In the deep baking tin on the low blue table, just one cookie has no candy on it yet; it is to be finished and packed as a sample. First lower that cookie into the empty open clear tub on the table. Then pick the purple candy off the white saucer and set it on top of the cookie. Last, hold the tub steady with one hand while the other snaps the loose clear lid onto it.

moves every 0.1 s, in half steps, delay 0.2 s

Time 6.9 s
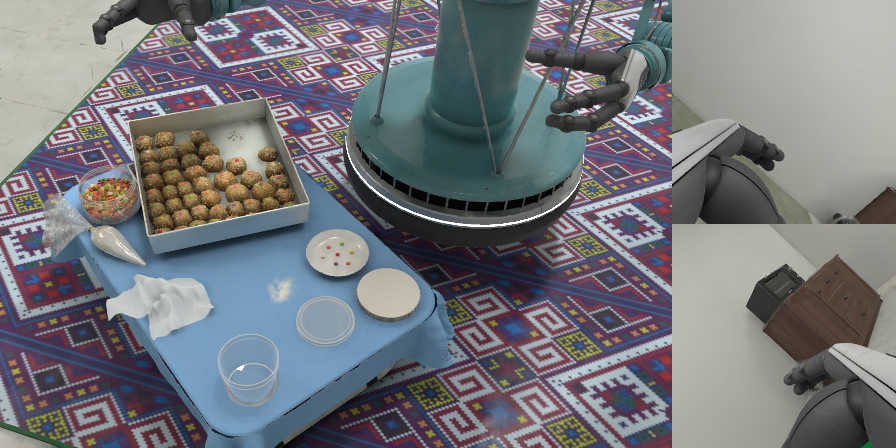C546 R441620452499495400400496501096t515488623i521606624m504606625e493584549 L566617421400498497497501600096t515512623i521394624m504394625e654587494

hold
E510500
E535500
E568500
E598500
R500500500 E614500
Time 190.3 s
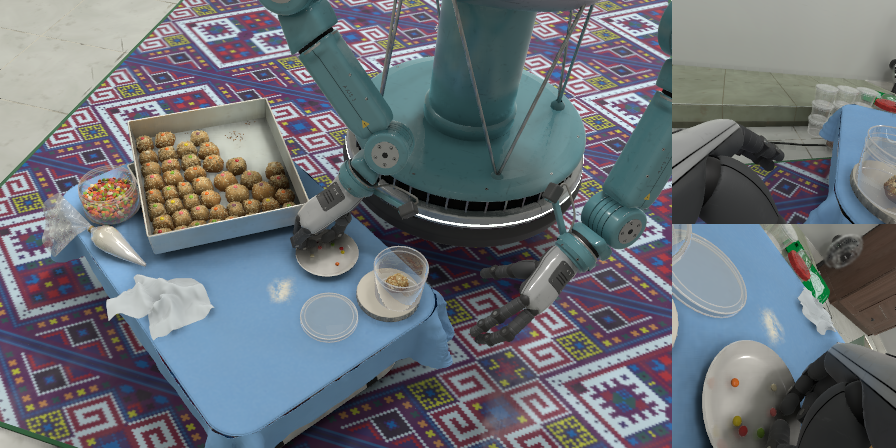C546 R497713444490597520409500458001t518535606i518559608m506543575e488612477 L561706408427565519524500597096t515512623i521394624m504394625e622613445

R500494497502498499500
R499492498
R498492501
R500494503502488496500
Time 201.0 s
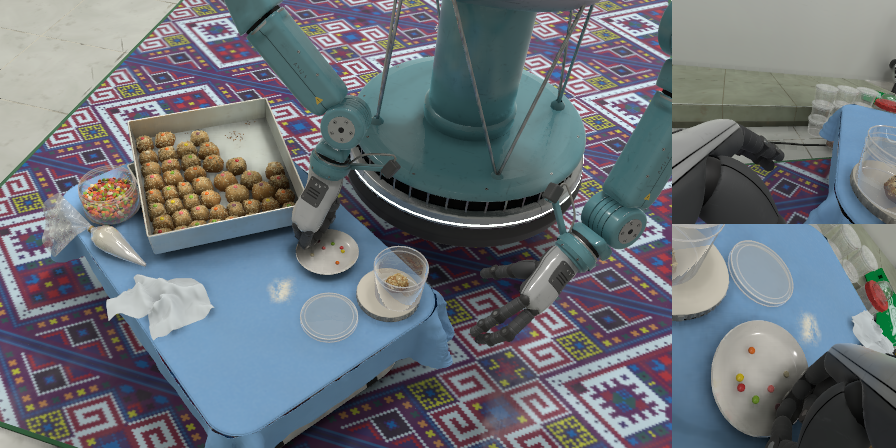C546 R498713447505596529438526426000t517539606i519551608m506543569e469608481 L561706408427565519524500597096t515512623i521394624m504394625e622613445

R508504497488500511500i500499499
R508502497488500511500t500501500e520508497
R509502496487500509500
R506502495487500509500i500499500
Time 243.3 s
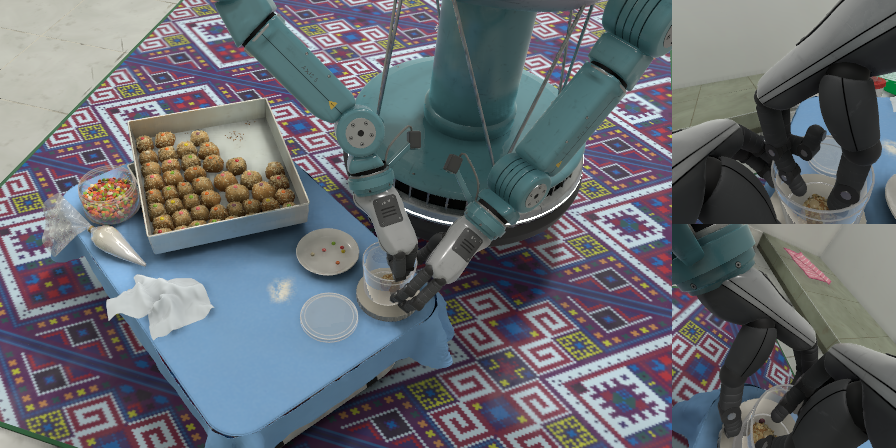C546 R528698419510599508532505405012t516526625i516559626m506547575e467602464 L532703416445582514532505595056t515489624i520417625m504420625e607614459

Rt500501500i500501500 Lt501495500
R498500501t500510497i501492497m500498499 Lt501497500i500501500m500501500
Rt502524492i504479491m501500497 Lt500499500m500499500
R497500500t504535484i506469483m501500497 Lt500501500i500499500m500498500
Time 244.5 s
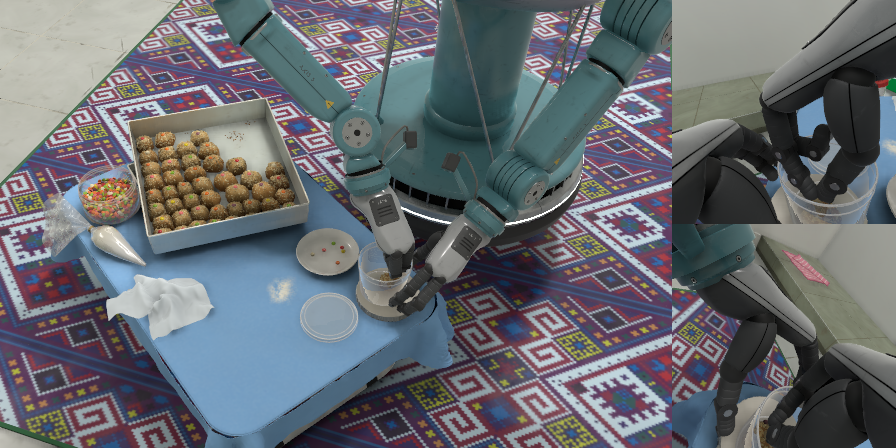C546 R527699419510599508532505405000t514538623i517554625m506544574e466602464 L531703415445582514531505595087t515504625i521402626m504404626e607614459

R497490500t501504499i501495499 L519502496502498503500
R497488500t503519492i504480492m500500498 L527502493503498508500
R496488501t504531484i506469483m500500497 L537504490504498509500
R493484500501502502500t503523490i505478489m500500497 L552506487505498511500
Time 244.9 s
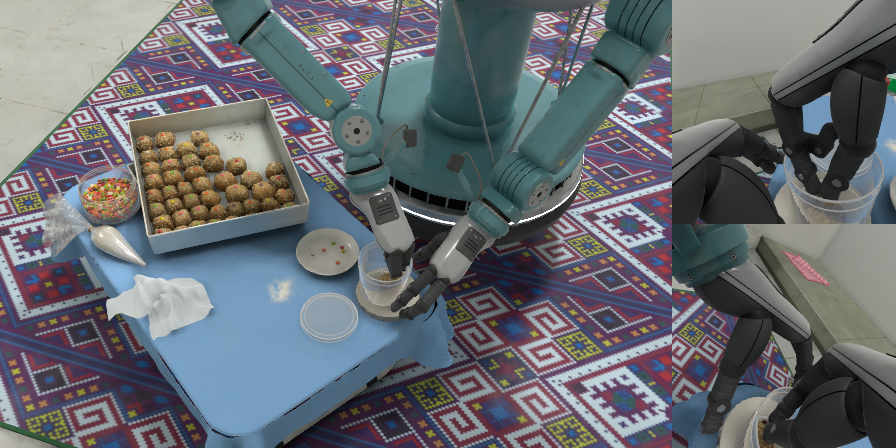C546 R527697419510599508532505405000t515541625i516553626m506544574e465601464 L534703415443581514530504595095t515508624i521398625m504398626e611614458

R490478500500506503500t502514494i503486494m500500497 L563506484507496512500
R490474500499512506500t502505498i502495498m500500497 L567506483508496514500
R486472501499518508500t501501499i500499500m500500497 L565506484507496517500
R484470499501522512500m500500497 L564506483506496515500
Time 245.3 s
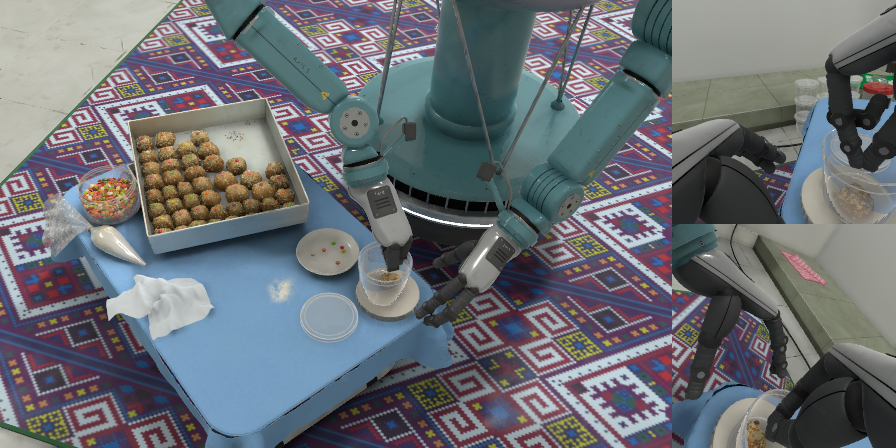C546 R525693419509599508529505404000t514543624i518551625m506544571e462600465 L545704412436575516528503596095t515508624i521398625m504398626e620614452

R483472497501524512500m500500497 L561506485507496512500
R485474496500522510500i500498499m500500498e499498498 L546504489505498511500
R489480498499518508500m500500499 L530504493505498506500
Rm500500501 L512502496
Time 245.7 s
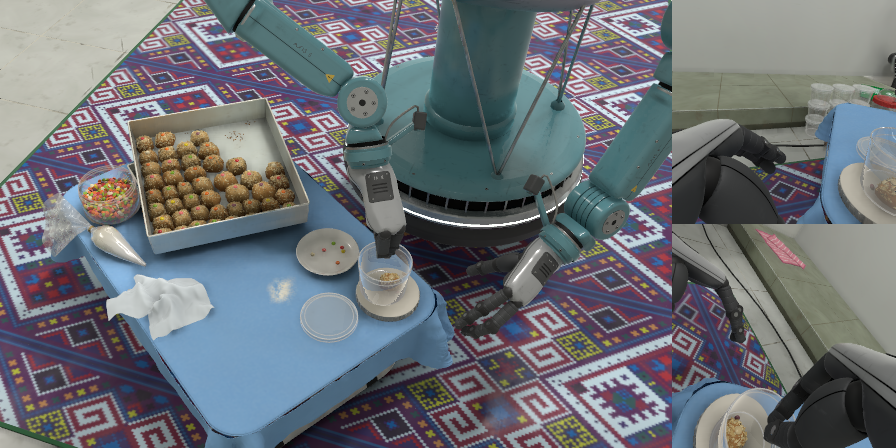C546 R522687419502600507513507401000t515541624i517553626m506544567e460599466 L558705409428567518525501597095t515508624i521398625m504398626e625613447

R500498500501502502500 L504500499
hold
hold
Rt500502499i500499500
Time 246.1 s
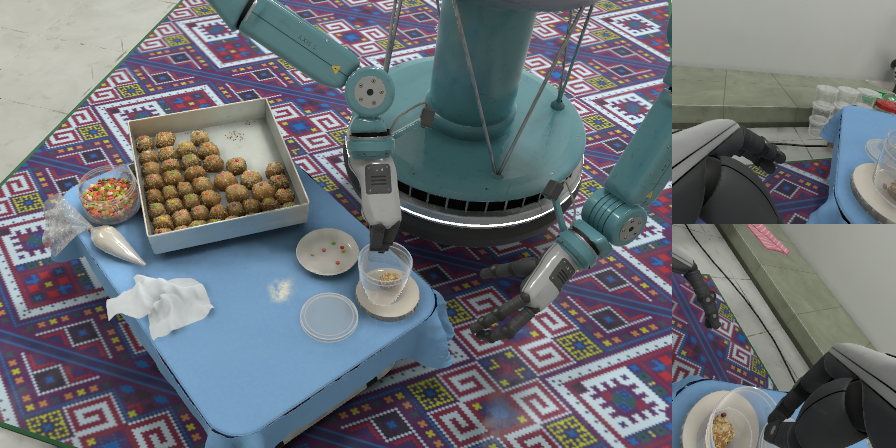C546 R521685419500600507507507400000t515541624i517553625m506544567e461599466 L560705408427566518524500597095t515508624i521398625m504398626e625613446

Rt500494501i500509502m500499506
Rt500477503i499526503m499501526
Rt500457502i502544500m498529551
Rt501453498i504543497m498556550
Rt501465496i505528496m499555532
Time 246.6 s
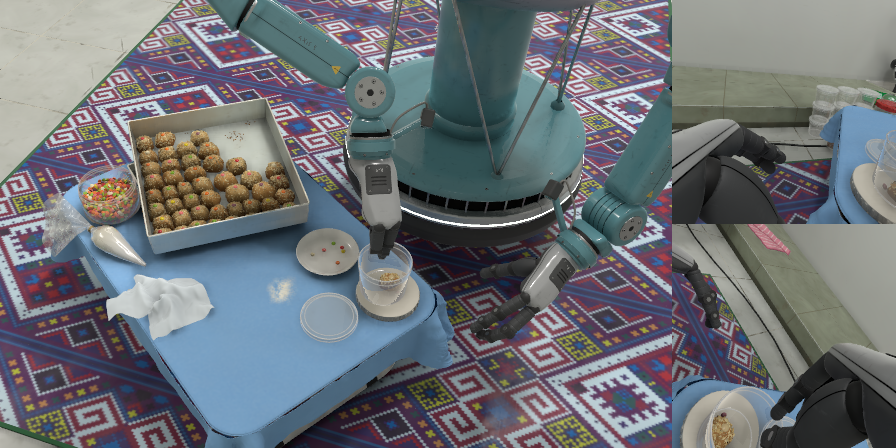C546 R521685419500600507507507401024t514522627i516576629m505545594e461599466 L560705408427566518524500597095t515508624i521398625m504398626e625613446

Ri503514496
Rm500516500
Rm500509499
Rt499500500i500501500
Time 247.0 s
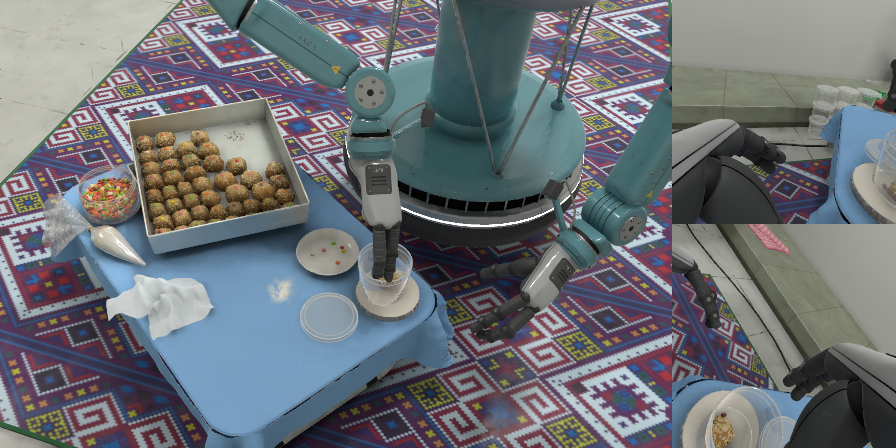C546 R521685419500600507507507401096t515488623i521605624m504600626e461599466 L560705408427566518524500597095t515508624i521398625m504398626e625613446

Rt500504502i500496502m500499500
R500502500498506501500i500496502
R502504499498514501500
R504506499496522501500m500499500
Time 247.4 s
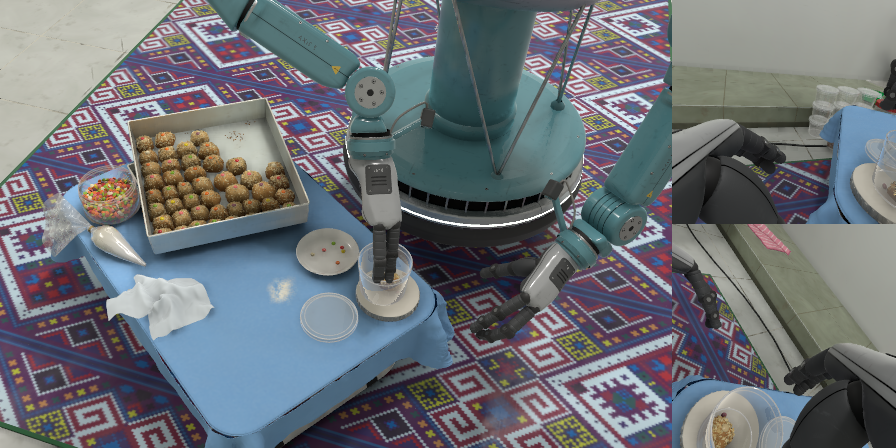C546 R521685419500600507505507400096t515490624i521604625m504603625e461599466 L560705408427566518524500597095t515508624i521398625m504398626e625613446

R506508501496530501500
R507508500494534502500
R507510500494536502500
R507512500494534502500e539520509
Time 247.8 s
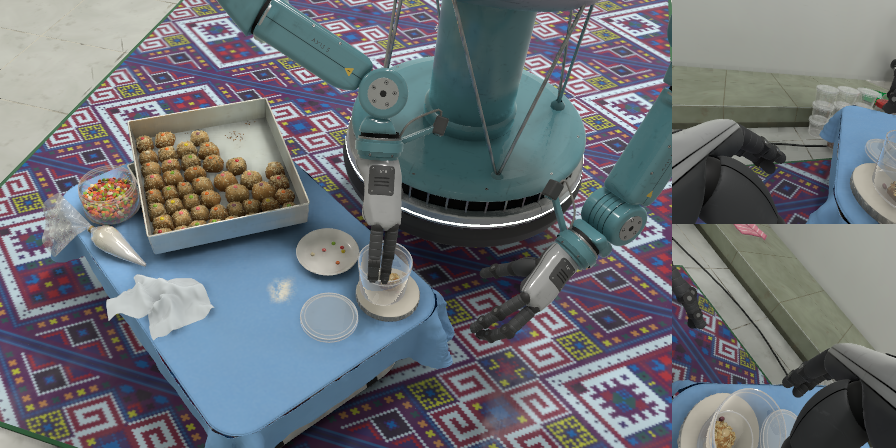C546 R522687418500600504485504401096t515491624i521602625m504602625e466604469 L560705408427566518524500597095t515508624i521398625m504398626e625613446

R507516500496534501500e541518505
R506522498496526501500e537516503
R503528500498514501500
R500526500
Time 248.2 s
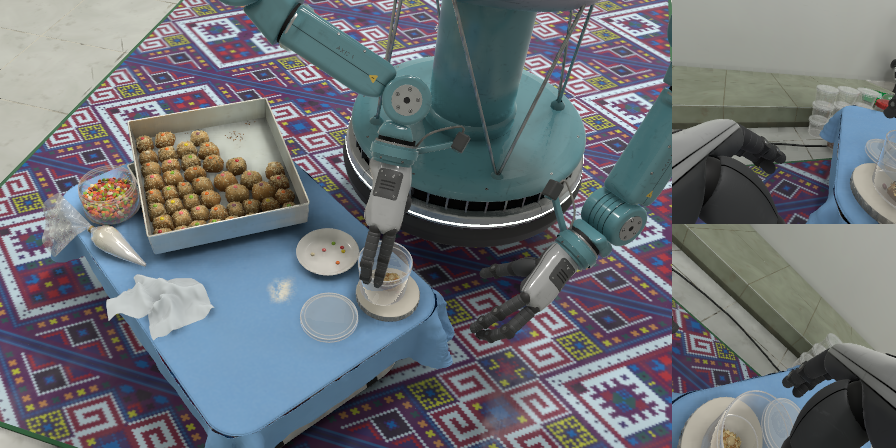C546 R523690418500600500463500407096t515491624i521602625m504602625e475608471 L560705408427566518524500597095t515508624i521398625m504398626e625613446

R500524500500502500500
R500522500
R500518500
R500510500
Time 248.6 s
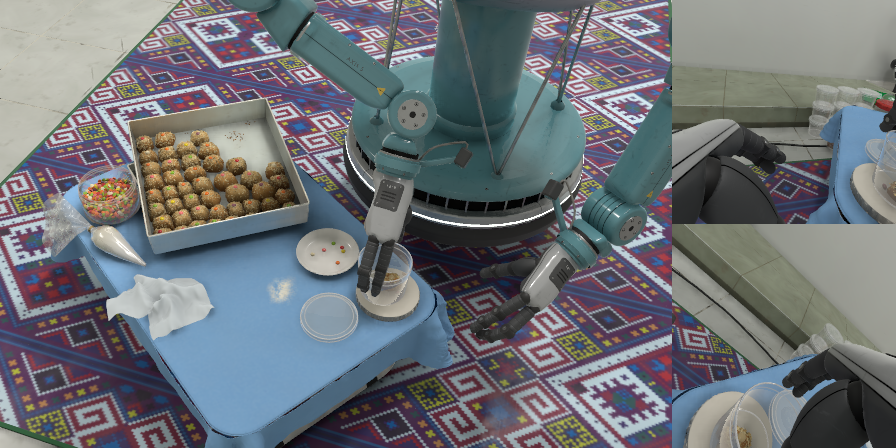C546 R523696418500600500460500408096t515491624i521602625m504602625e478609471 L560705408427566518524500597095t515508624i521398625m504398626e626613446

R500504500
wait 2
Rt500505500i500498500m500496500
Rt500510500i500492500m500490500
Rt500512500i500491500m500488500
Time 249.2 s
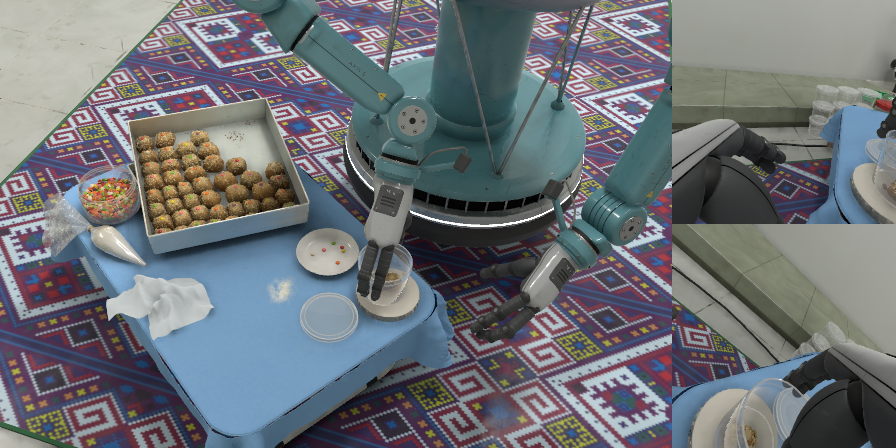C546 R523697418500600500460500408096t515491624i521602625m504602625e479609471 L560705408427566518524500597095t515508624i521398625m504398626e626613446

Rt500511500i500493499m500488500
Rt500505500i500493499m500495500
Rt500502500i500502500m500499500
Rt499506501i500500501m500499500
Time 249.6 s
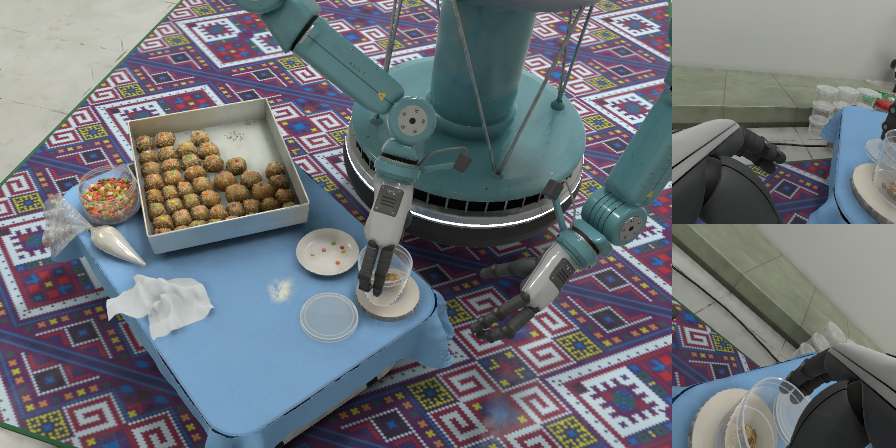C546 R523697418500600500460500408074t516503624i521592626m504591625e479609471 L560705408427566518524500597095t515508624i521398625m504398626e626613446

Rt500508501
Ri500497500m500497500
Rt500506500
hold
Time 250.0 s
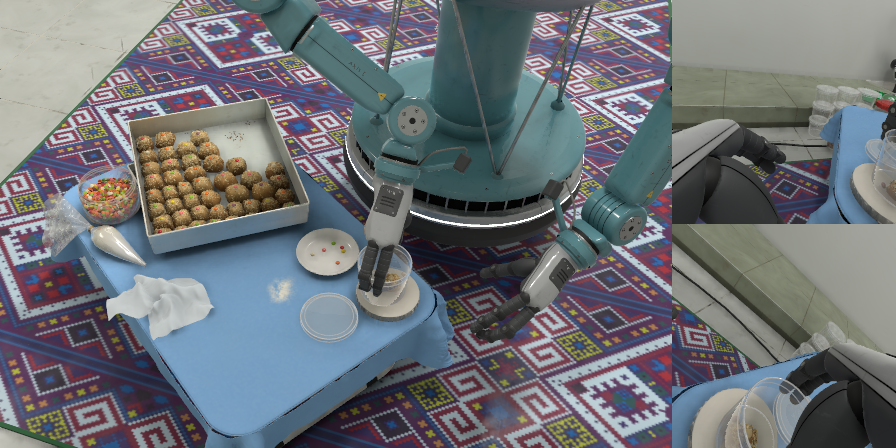C546 R523697418500600500460500408074t515504625i521593626m504592625e479609471 L560705408427566518524500597095t515508624i521398625m504398626e626613446

hold
hold
R502498499500496500500
R503494500500490500500
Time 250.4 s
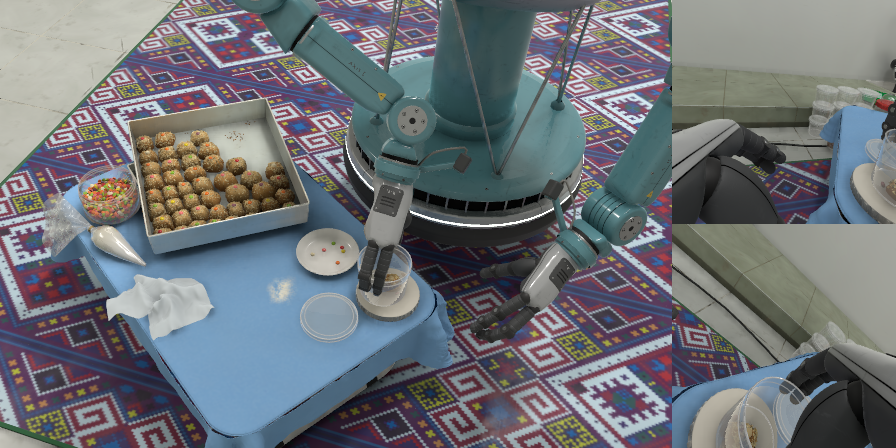C546 R523697418500600500460500408073t515504625i521592626m504592625e479609471 L560705408427566518524500597095t515508624i521398625m504398626e626613446

R503494500499480498500
R504498502499470498500
R504500505500464500500
R505500504500464500500e472486486
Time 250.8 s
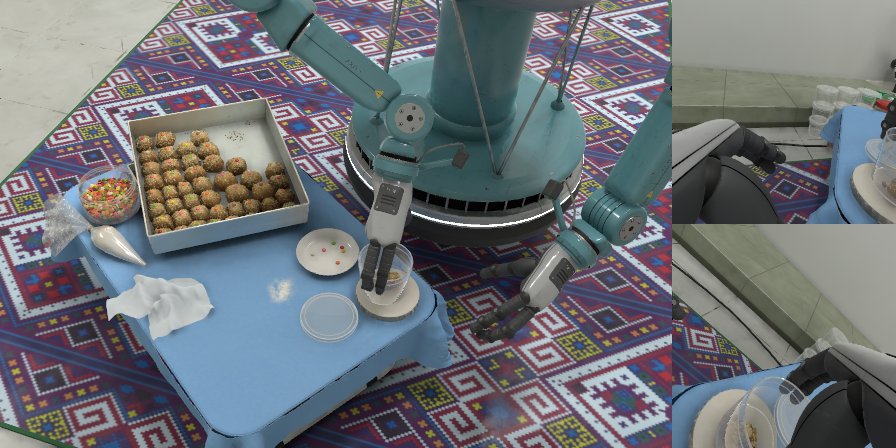C546 R524696418500600500470500405073t515504625i521592626m504592625e476608471 L560705408427566518524500597095t515508624i521398625m504398626e626613446

R505500504500464500500
R504500502500464500500
R504500505500462500500
R502500503500462500500
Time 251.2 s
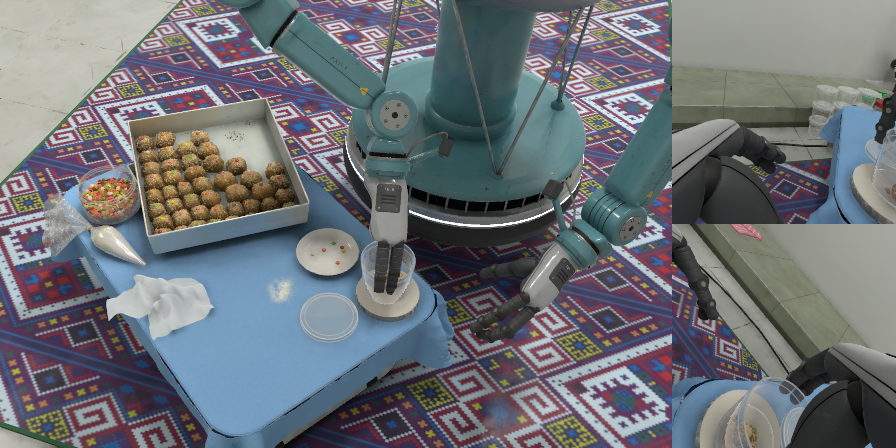C546 R525696419500600500497500400073t515504625i521592626m504592625e470605468 L560705408427566518524500597095t515508624i521398625m504398626e626613446

R504500502502464499500
R504500502502464499500
R505500504500464500500e485482476
R505500504500464500500
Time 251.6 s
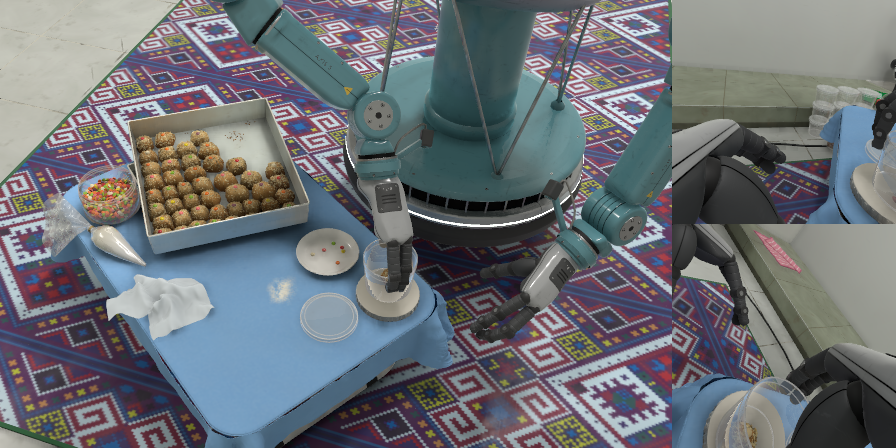C546 R525696419500600500523500403073t515504625i521592626m504592625e466602465 L560705408427566518524500597095t515508624i521398625m504398626e626613446

R502500503500468500500
R501502502500474500500
R501504502500484500500
R503506500502492499500
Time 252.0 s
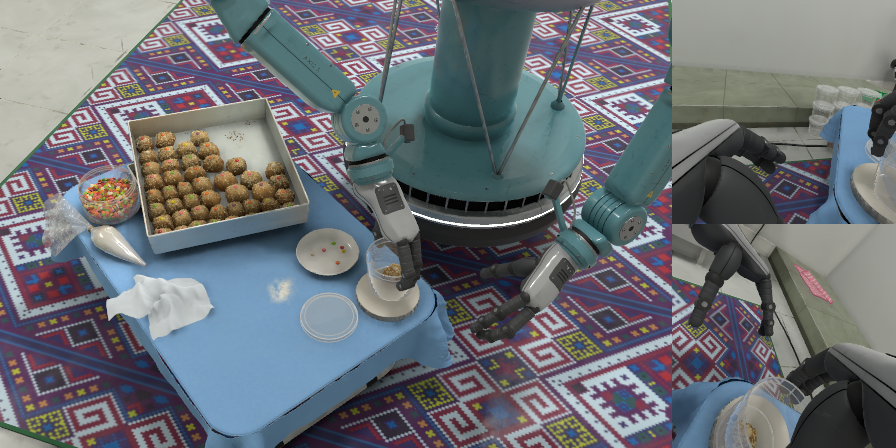C546 R526696420500600499547499412073t515504625i521592626m504592625e464599461 L560705408427566518524500597095t515508624i521398625m504398626e626613446

hold
hold
hold
Rt500503500i500499500m500498500
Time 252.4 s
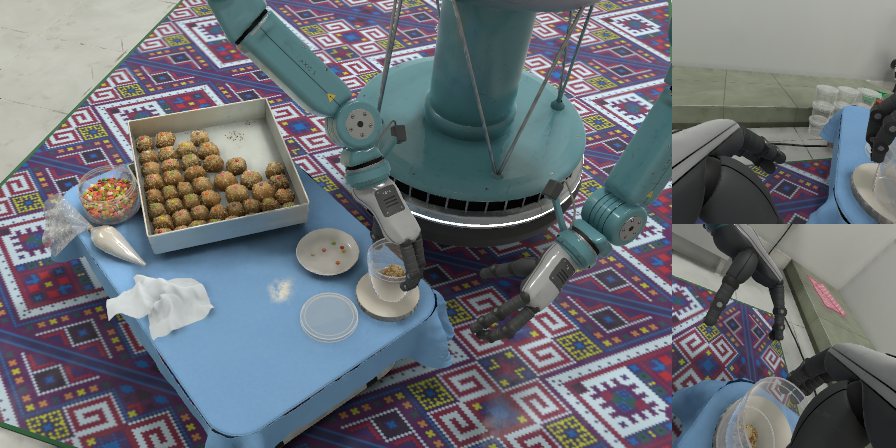C546 R527697420500600500552500414073t515504625i521592626m504592625e464599460 L560705408427566518524500597095t515508624i521398625m504398626e626613446

Rt500499500i500499500m500499500
Ri500501500m500501500
Rt500498500i500502500m500502500
Rt500498500i500503500m500503500
Rt500497500i500504500m500503500
Rt500491500i500508500m500508500
Rt500491500i500506500m500508500
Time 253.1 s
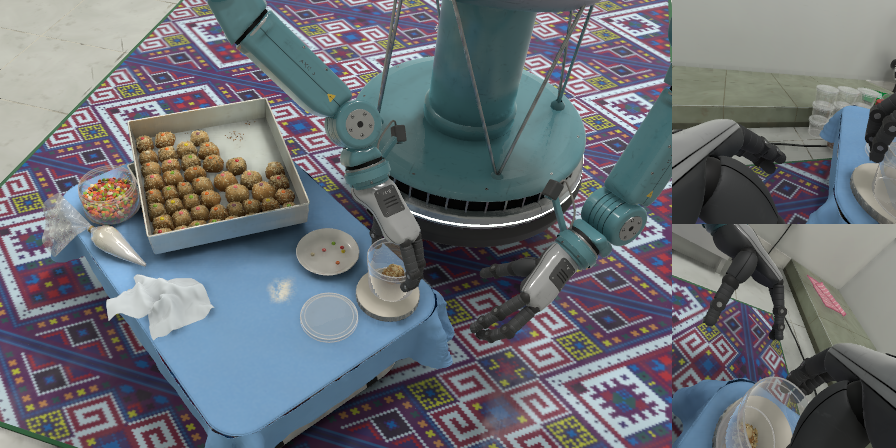C546 R527697420500600500552500414078t515501625i521595626m504594625e464599461 L560705408427566518524500597095t515508624i521398625m504398626e626613446

Ri500504500
hold
Rt500499500
hold
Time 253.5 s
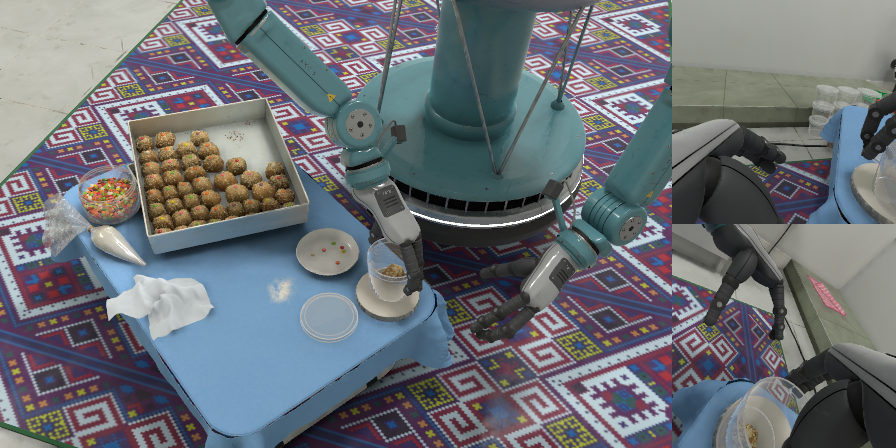C546 R527697420500600500552500414095t515492624i521602626m504602625e464599461 L560705408427566518524500597095t515508624i521398625m504398626e626613446

hold
R499488498
R498474501498502501500
R498460501498506501500
R500456503498512501500e480486500
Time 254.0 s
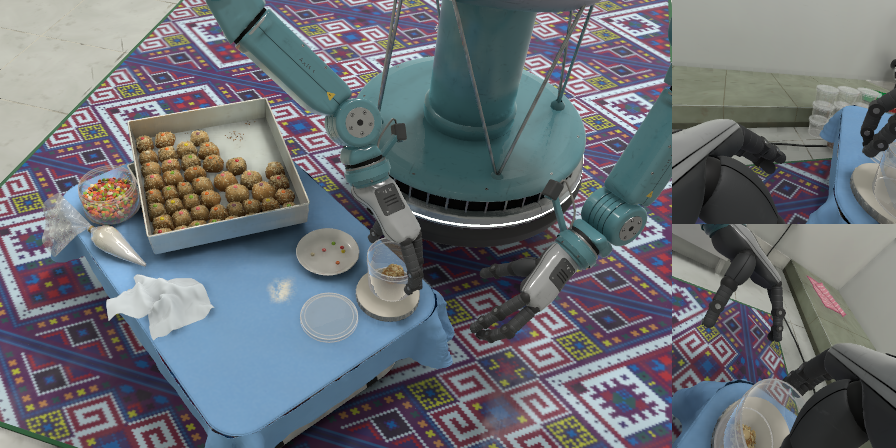C546 R526695420500600500551500414095t515491624i521601626m504602625e463598460 L560705408427566518524500597095t515508624i521398625m504398626e626613446

R501470504497522500500e491500511
R504488509496532498500e506518528
R503498510494538499500e514526537
R503498508494538499500e519526533
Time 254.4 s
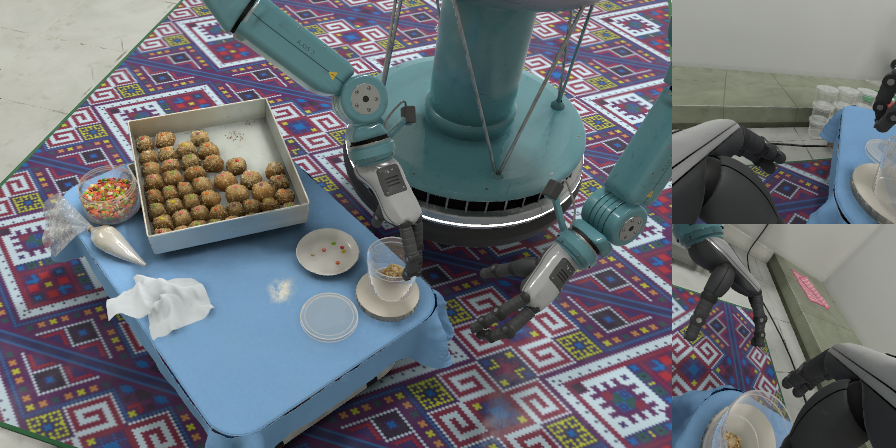C546 R527688421500600498537498407095t515491624i521601626m504602625e461598463 L560705408427566518524500597095t515508624i521398625m504398626e626613446

R504498509494538499500e522524531
R504498509494538499500
R503498508494538499500
R501500509496538501500
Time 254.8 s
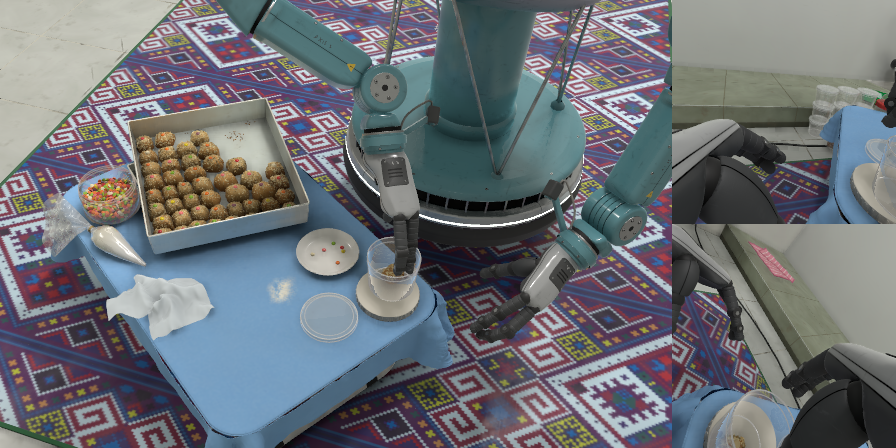C546 R527688423500600494510494401095t515491624i521601626m504602625e465603470 L561705408427566518524500597095t515508624i521398625m504398626e625613446

R504498509496536501500
R504498509494536499500
R503498508494530499500e529514513
R501500504496522501500
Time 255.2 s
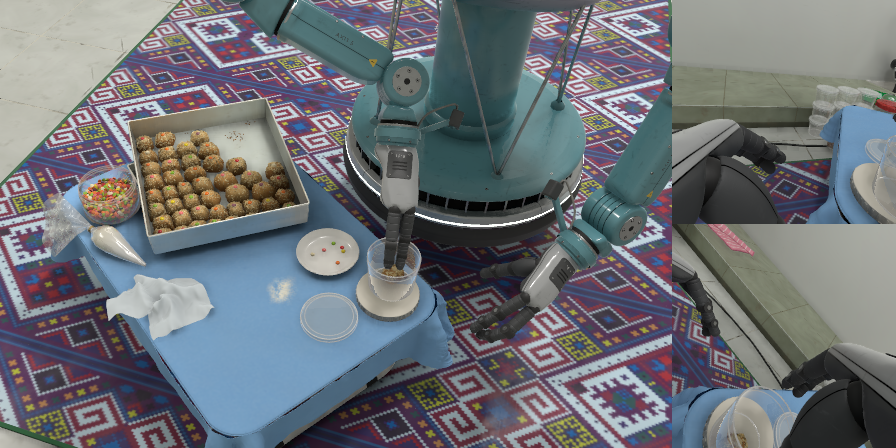C546 R528688425498600491483491402095t515491624i521601626m504602625e472608476 L560705408427566518524500597095t515508624i521398625m504398626e625613446

R501500502498512501500
hold
hold
Rt500503501m500498500
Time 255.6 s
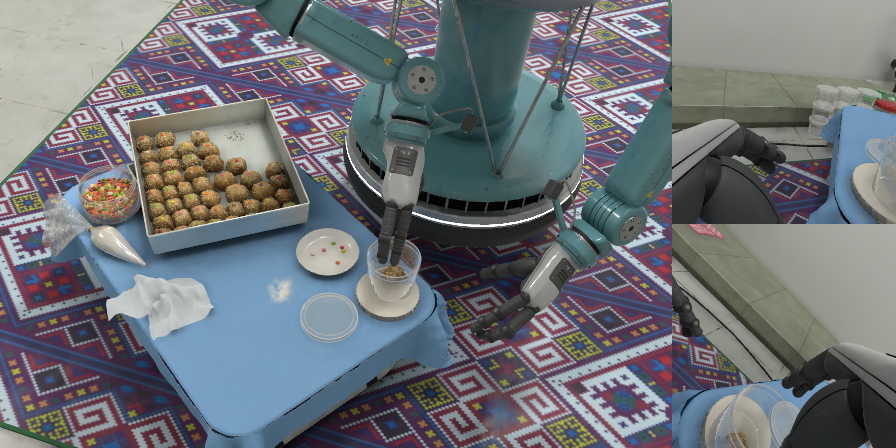C546 R528687425497599490472489405095t515491624i521601626m504602625e475609476 L560705408427566518524500597095t515508624i521398625m504398626e625613446

R502502499502500499500t500508501i500495500m500492500
Rt500512500i500491500m500488500
Rm500488500
R501502502t500508499m500488500
Rt500509500i500495499m500488500
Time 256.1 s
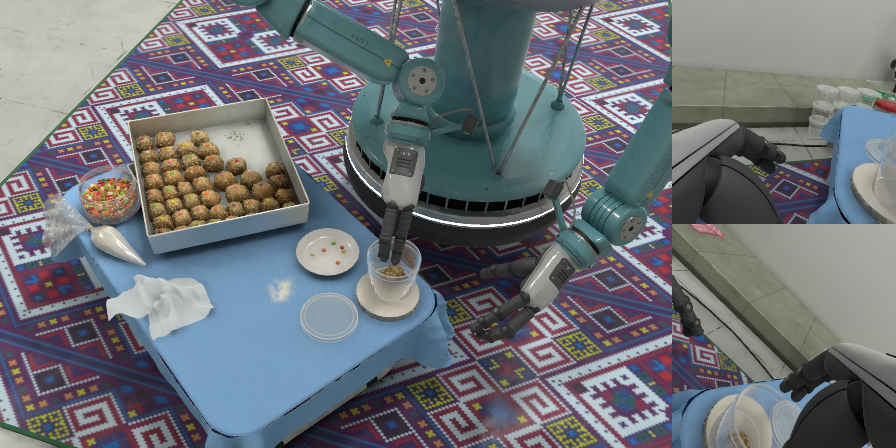C546 R528688425497599490472490404074t515502625i521592627m504591625e475609476 L560705408427566518524500597095t515508624i521398625m504398626e625613446

R501502502t500512500i500491499m500489500
Ri500490500m500495500
Rt500503500i500490500m500497500
R500502500t500502500i500495500
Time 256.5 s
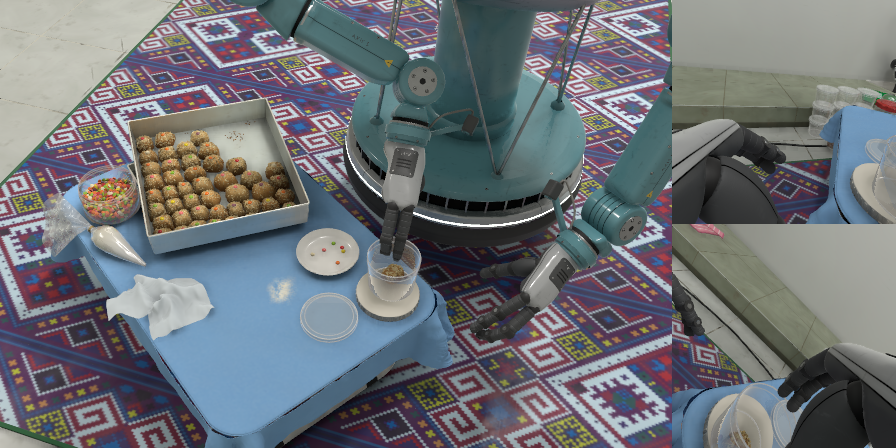C546 R528688426497599490472490404053t515514625i521584625m504579626e475609476 L560705408427566518524500597095t515508624i521398625m504398626e625613446

Rt500498500i501500500
R501502502t500506499i500497499m500497499
Rt500501500i500498500m500499500
R503502500t500505500i500496500m500498500
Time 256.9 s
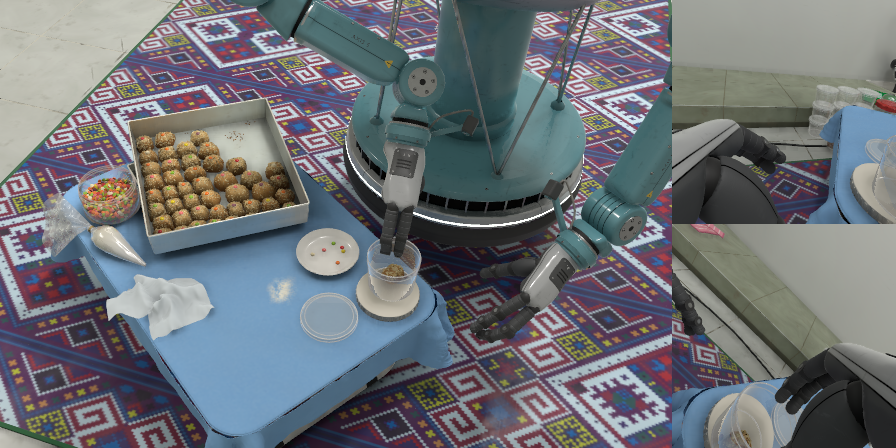C546 R528688426497599490472490404049t515515625i521579626m504578625e475609476 L560705408427566518524500597095t515508624i521398625m504398626e625613446

Rt500499500i500499500m500501500
R500502500
R500506500498500501500i500501500
R500512500
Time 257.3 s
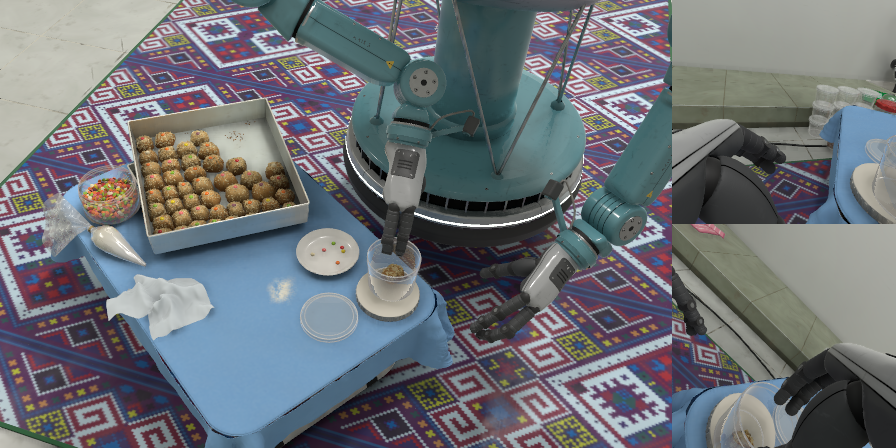C546 R529689426497599490472490404045t515517624i521576625m504577625e476609477 L560705408427566518524500597095t515508624i521398625m504398626e625613446

R500522500497500500500
R500528500496500501500
R500534500494500502500
R500536500494500502500
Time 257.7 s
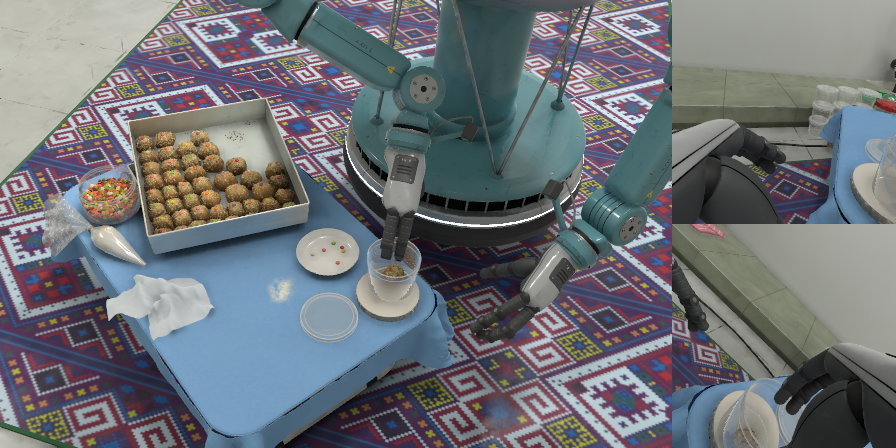C546 R529693426497599488472488405046t515516624i521577625m504577625e478610477 L560705408427566518524500597095t515508624i521398625m504398626e625613446

R500538500492500503500
R499538498492500503500
R499536498491500501500e532506494
R499530498493500500500
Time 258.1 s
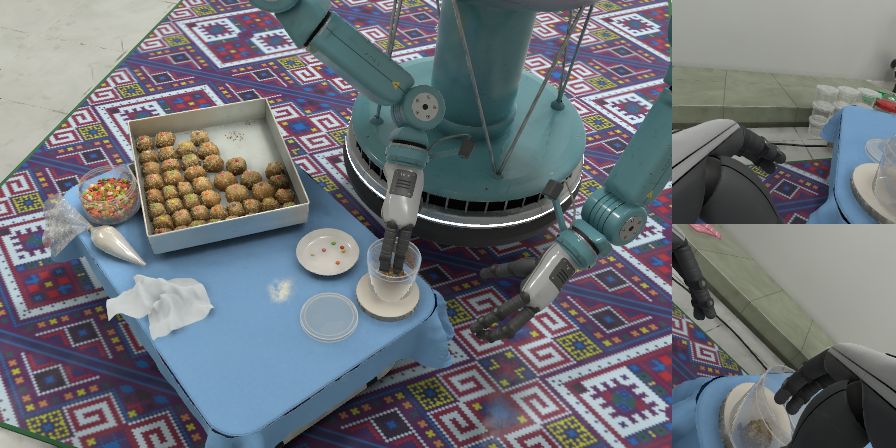C546 R529701425495598483473482405046t515516624i521577625m504577625e485612478 L560705408427566518524500597095t515508624i521398625m504398626e625613446

R500522497494500502500
R500516500
R500508500
hold
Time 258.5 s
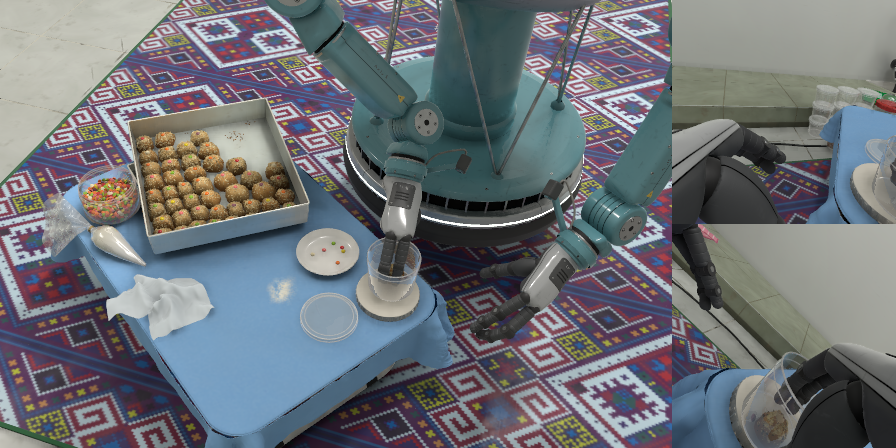C546 R529706425494597479473478406046t515516624i521577625m504577625e491613477 L560705408427566518524500597095t515508624i521398625m504398626e626613446

hold
hold
R499504498
R499506498
R500506500
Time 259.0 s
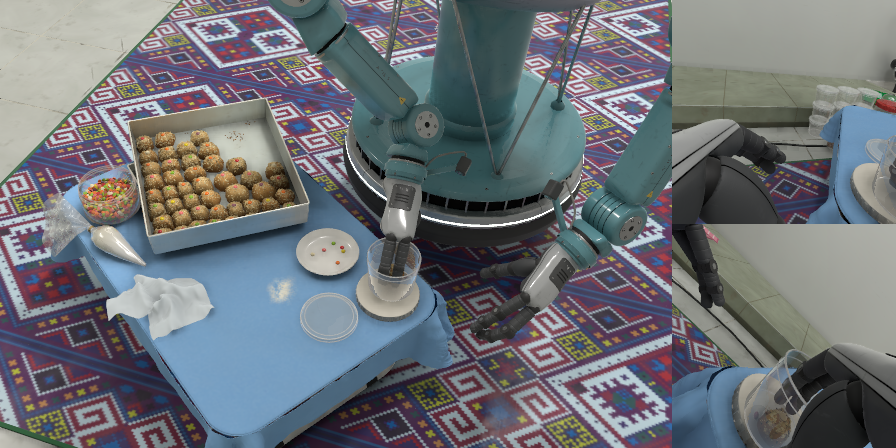C546 R528707425494598479473478406046t515516624i521577625m504577625e491613477 L560705408427566518524500597095t515508624i521398625m504398626e626613446

R500506500
R502506499
R500506500
R500508500
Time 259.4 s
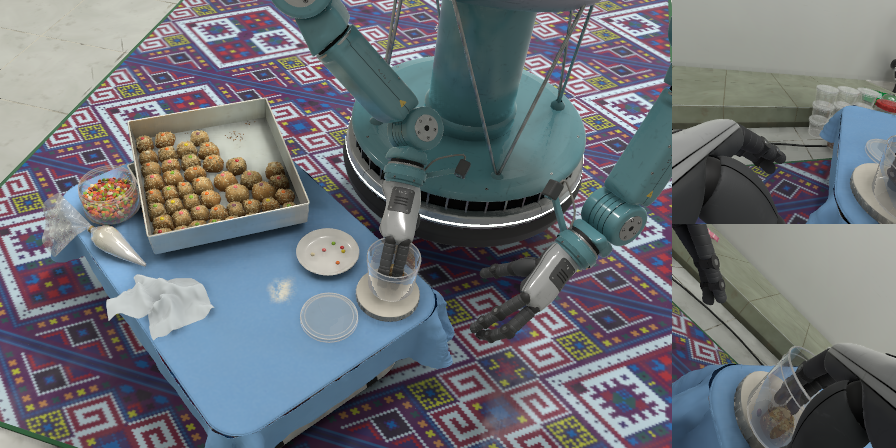C546 R528708425494598479473478406046t515516624i521577625m504577625e493613477 L560705408427566518524500597095t515508624i521398625m504398626e626613446

R500506500
R500500500
Rm500500501
R500500500500500500500
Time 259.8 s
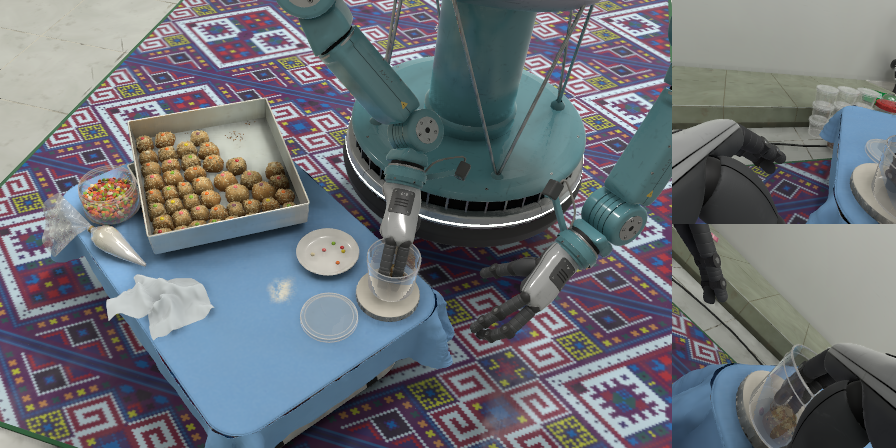C546 R528708425494597478473477406046t515516624i521577625m504578625e494613477 L560705408427566518524500597095t515508624i521398625m504398626e626613446

hold
hold
hold
R500500500502500499500t500503500i500497500m500496500
R500498500503498498500t500509500i500491500m500491500
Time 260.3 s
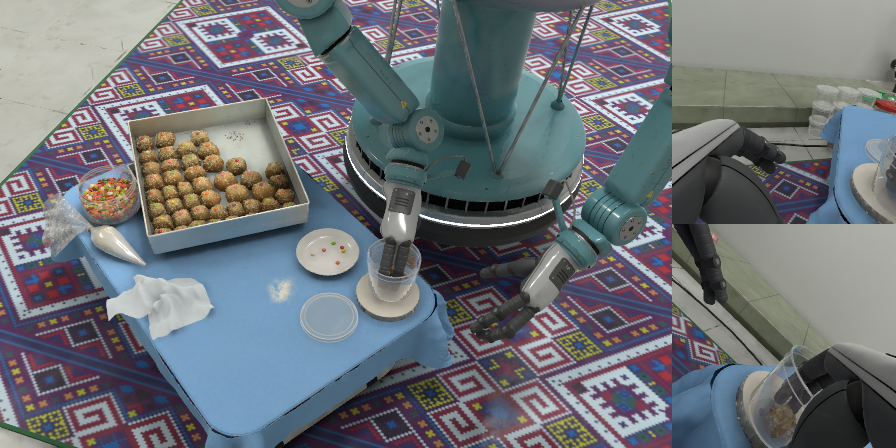C546 R528708425494597478473477407046t515516624i521577625m504577625e494613477 L560705408427566518524500597095t515508624i521398625m504398626e626613446

Rt500512500i500488500m500488500
Rt500505500i500495500m500495500
Rt500503499i500499499m500499499
R498502501t500504499
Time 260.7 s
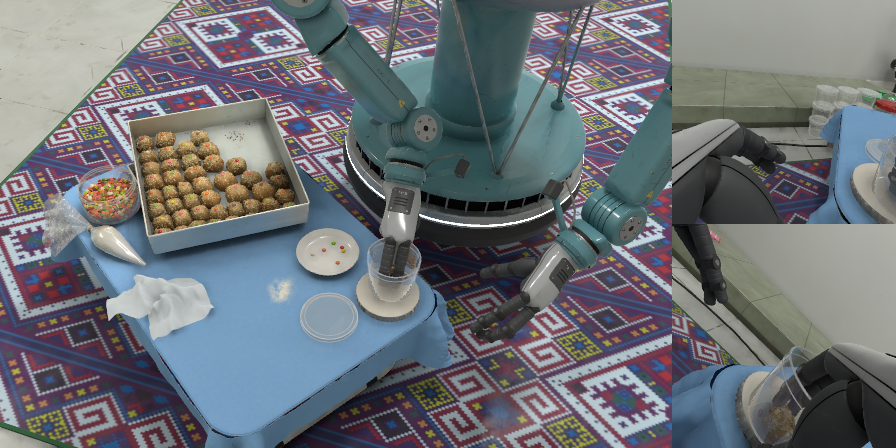C546 R529708424495598479473479406033t515522625i521569626m504571626e492613477 L561705408427566518524500597095t515508624i521398625m504398626e626613446

Rt500507499i500497499m500498499
Rt500504500m500497500
hold
hold
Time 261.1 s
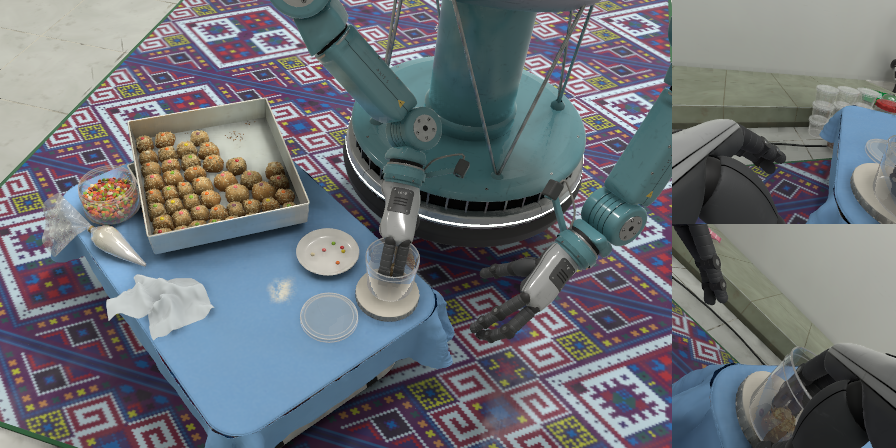C546 R528708425495598479473479406031t515524624i521570625m504571625e492613477 L560705408427566518524500597095t515508624i521398625m504398626e626613446

hold
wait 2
R500500500
R500498500
R500496500
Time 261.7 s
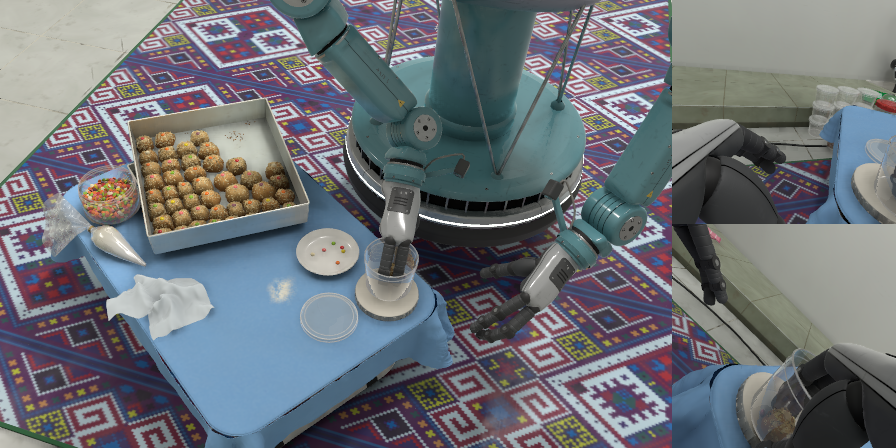C546 R528708425495598479473479406031t515523625i521568625m504570625e492613477 L560705408427566518524500597095t515508624i521398625m504398626e626613446

R500494500
R499494498t501504499i499499500
R499494498t501505499
Rt501506499i500497500
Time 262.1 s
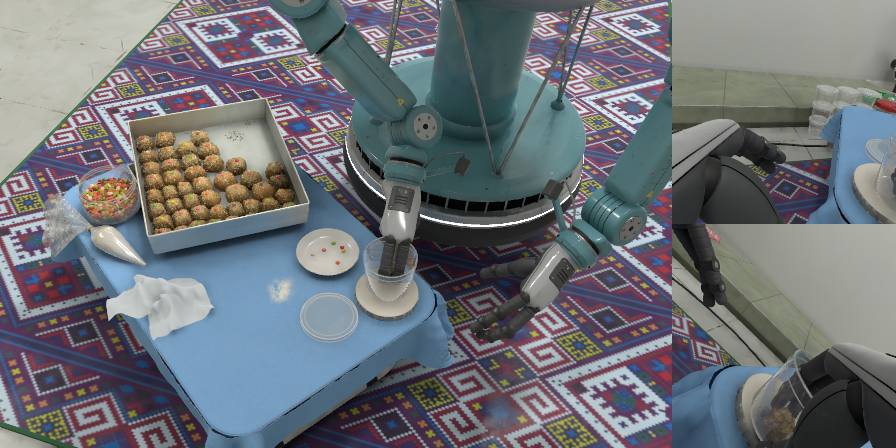C546 R528707425495598480473479406031t515523625i521568625m504570625e491613477 L560705408427566518524500597095t515508624i521398625m504398626e626613446

Rm500497499
hold
hold
hold
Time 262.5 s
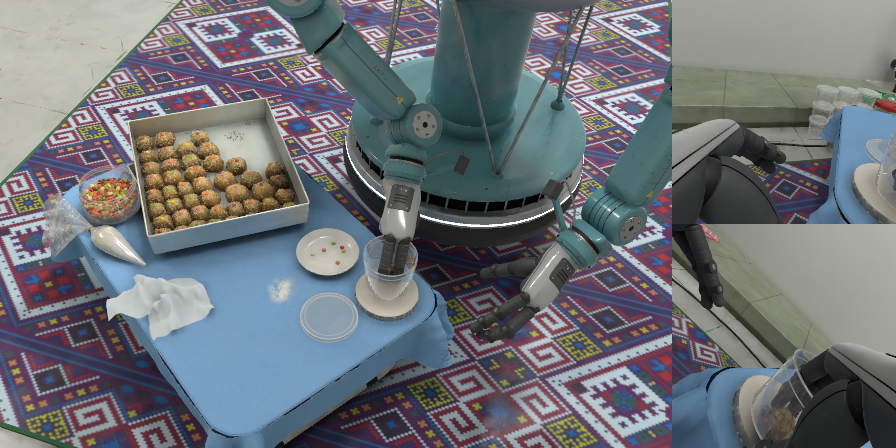C546 R528706424495598480473479406030t516524624i521568625m504570626e490613477 L560705408427566518524500597095t515508624i521398625m504398626e626613446

hold
Ri499497499
Rt500505499
hold
hold
